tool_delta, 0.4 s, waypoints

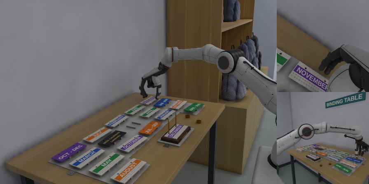R 54 504 1531, -1 100 -1, -84 0 55, 63, tips 22 24 177, 34 109 178, 9 109 178, -14 57 94, -30 55 84. Base. Camera 542, -1 30 95, 100 5 0

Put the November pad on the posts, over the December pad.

R500500516500500500501t500500500i500499500m500499500r500500500l500500500 B500500500
